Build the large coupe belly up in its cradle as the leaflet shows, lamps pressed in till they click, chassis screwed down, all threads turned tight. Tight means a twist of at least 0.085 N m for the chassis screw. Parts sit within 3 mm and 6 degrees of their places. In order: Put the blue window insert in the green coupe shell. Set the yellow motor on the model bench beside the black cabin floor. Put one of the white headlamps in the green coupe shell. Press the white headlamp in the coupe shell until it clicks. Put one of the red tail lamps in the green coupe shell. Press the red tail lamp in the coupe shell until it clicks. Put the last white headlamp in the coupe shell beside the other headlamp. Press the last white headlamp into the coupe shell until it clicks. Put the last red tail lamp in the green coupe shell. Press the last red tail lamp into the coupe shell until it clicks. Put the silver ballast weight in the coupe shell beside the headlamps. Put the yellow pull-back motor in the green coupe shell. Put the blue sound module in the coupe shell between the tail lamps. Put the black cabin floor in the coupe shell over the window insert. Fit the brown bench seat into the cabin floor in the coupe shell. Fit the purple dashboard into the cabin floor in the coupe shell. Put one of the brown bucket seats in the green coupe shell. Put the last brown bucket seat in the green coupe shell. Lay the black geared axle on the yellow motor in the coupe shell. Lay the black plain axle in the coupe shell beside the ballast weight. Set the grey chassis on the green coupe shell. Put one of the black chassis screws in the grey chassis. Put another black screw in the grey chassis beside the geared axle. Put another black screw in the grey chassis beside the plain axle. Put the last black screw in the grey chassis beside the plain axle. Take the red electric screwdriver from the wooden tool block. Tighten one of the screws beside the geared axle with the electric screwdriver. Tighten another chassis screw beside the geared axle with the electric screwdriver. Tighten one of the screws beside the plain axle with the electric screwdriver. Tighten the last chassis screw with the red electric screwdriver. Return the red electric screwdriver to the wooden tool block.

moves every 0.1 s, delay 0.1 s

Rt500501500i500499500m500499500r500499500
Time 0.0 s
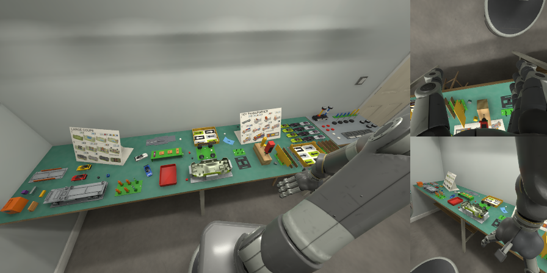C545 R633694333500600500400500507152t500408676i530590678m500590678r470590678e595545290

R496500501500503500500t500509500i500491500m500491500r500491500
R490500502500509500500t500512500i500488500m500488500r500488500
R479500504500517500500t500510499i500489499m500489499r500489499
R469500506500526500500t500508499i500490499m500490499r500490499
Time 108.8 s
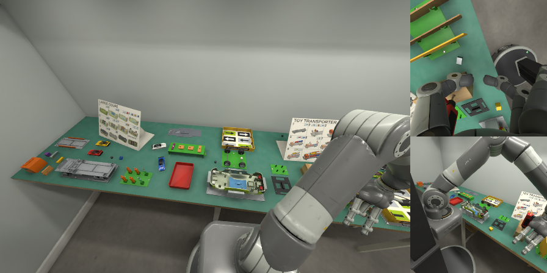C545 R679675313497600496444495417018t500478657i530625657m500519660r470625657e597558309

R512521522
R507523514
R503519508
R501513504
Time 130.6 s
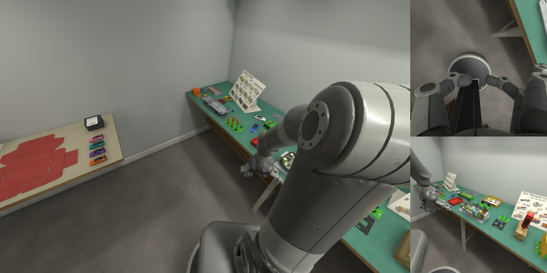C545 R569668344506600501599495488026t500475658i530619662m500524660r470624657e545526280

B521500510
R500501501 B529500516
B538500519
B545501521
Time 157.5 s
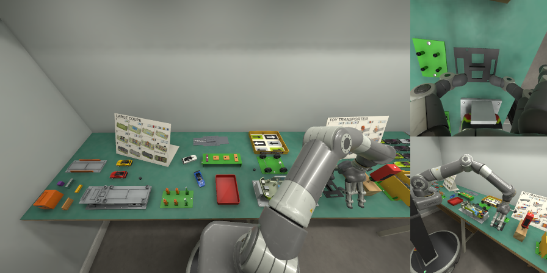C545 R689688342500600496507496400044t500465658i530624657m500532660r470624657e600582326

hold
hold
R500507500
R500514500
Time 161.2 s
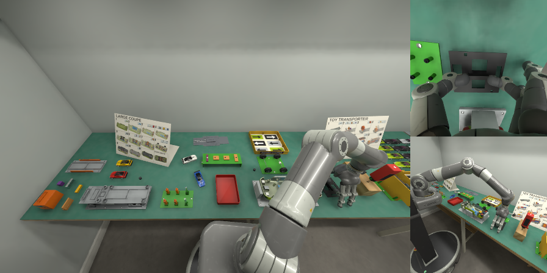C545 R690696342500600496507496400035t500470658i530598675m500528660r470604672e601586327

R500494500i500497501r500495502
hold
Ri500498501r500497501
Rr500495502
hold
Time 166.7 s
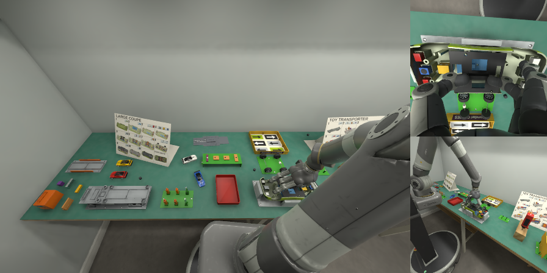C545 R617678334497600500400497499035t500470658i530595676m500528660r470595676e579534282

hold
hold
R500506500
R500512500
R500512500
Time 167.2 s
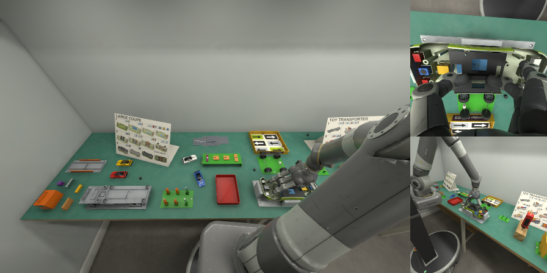C545 R617680334497600501400497499035t500470658i530595676m500528660r470595676e581535284

R500509500t500506498m500490496
R500505500500500500500t500502499m500497499
Rt500499500m500501500
Rt500498500m500502500
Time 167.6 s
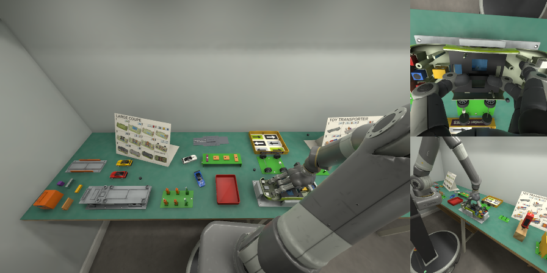C545 R617683334497600500400497499035t500469658i530595676m500528660r470595676e582536285

Rt500496500m500504500
Rm500503500
hold
hold
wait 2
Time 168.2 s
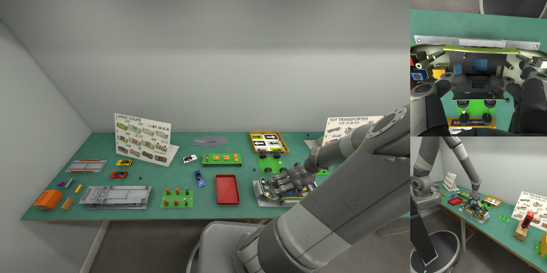C545 R617683334497600500400497499043t500466658i530595676m500532660r470595676e582536285

R499493500
R497486502t500507500i500529481m500496500r500530481
R488481510m500489500
R477480520499500501500m500494500
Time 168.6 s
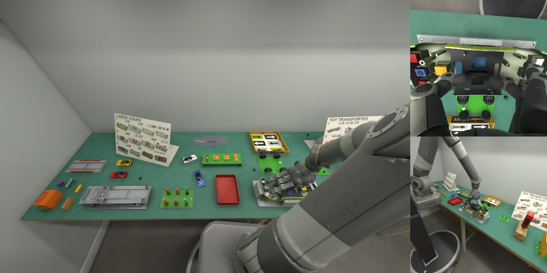C545 R615678336497600501400497499034t500470658i530617663m500528660r470618663e578534283

R465486531499500502500t500504500m500495500
R455493539m500497500
R451498543500500501500t500502500m500497500
R450500544500500502500t500503500i500501499
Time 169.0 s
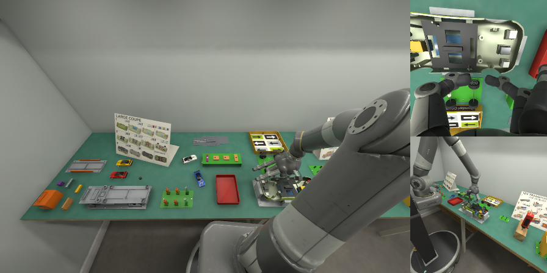C545 R596673352495600500400495499025t500474658i530624658m500522660r470624657e572534289

R450500543t500501499i500501500m500497499
R451500543501500502500t500504498i500495504m500492497r500497502
R450500543501500503500t500501499i500499500m500498499r500500499
R451501543t500501500i500502498m500502501r500501499
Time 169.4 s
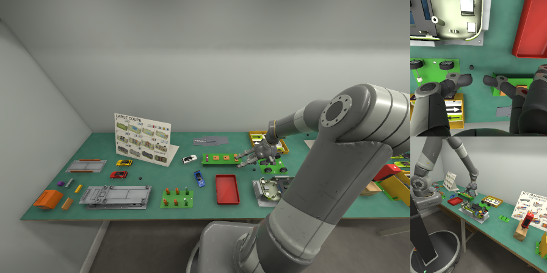C545 R574674371492600499400492499017t500476657i530619662m500517658r470622659e569537300

R453505541500500502500i500503497
R457508537i500503497m500503501
R469509527i500503497
R481508516501500501500i500503497
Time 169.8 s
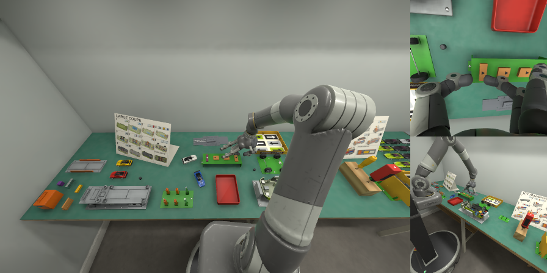C545 R556677387491600498400491500021t500476658i530618663m500521660r470625657e565544312

R492505507i500503497
Ri500503497
hold
hold
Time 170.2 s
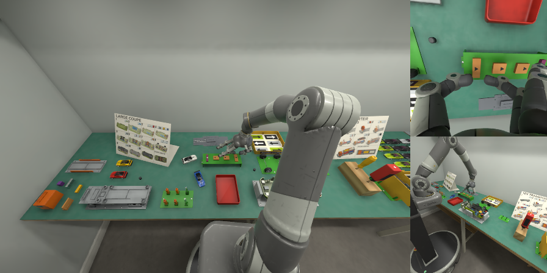C545 R553678389490599499401490500021t500476658i530616665m500521660r470625657e565545314

Ri500506495
hold
hold
R501507500i500505496
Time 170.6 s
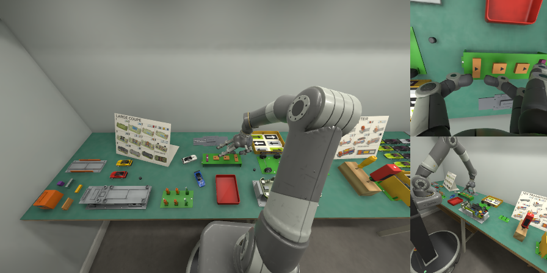C545 R553678389490599499401490500021t500476658i530618663m500521660r470625657e565545314

R501514500i500505496
R500521500500499501500i500505496
R500524499i500504496
R500519499
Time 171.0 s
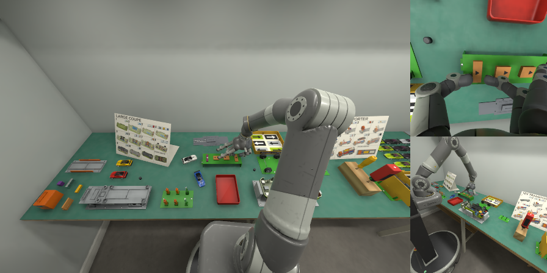C545 R554686389489599499401489499021t500476658i530623659m500521660r470624657e567549318

R500510500
hold
R500500500
Rt500504500m500496500
Rt500505500m500495500
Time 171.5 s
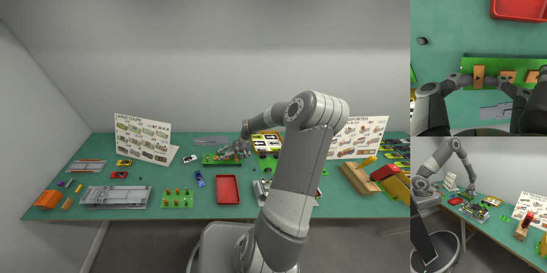C545 R554689389489599499401489499021t500476658i530624657m500521660r470624657e567550320

Rm500495500
Rt500504500m500495500
Rt500501499i500499501m500496498r500499501
Ri500495505m500495497r500495504
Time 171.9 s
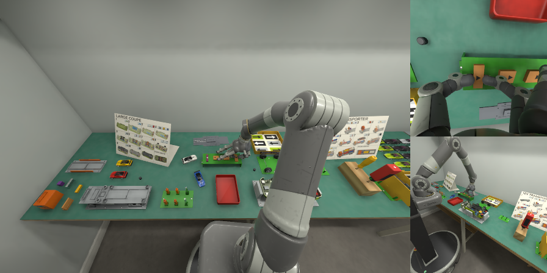C545 R554689389489599499401489499014t500480658i530624657m500518661r470624657e567550320

Rt500503498i500493506m500493497r500494505
Rt500504498i500493506m500493497r500493506
Rt500505498i500494504m500492497r500492506
Ri500494505m500492496r500492506
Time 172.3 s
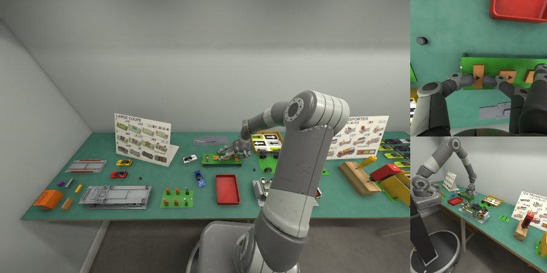C545 R554689389489599499401489499014t500479658i530618663m500517660r470618663e567550320

Rt500506497i500493505m500491495r500494504
R500500500i500493505m500490495r500493504
R500495500t500507497i500496502m500489495r500493504
R500487500i500496503m500488494r500492505
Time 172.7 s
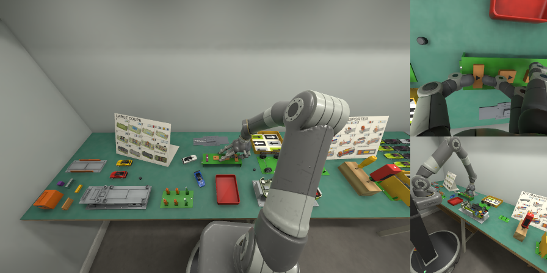C545 R554689389489599499401489499014t500479658i530610669m500517660r470608669e567550319

R501476499t500508496i500494503r500492505
R503467497r500493504
R510462493
R518462487499500501500i500494503r500497501
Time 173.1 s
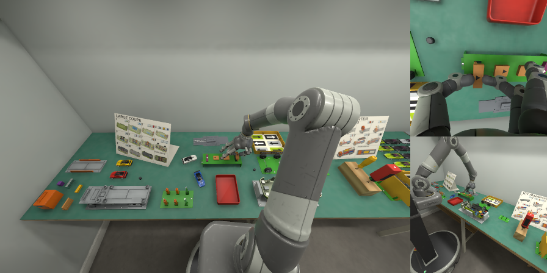C545 R555677388489599500401489499014t500480658i530603672m500517661r470599674e566543311

R529471479498500502500i500493503r500497501
R539481473498500502500
R546491468498500502500i500496502r500498501
R549497465497500502500
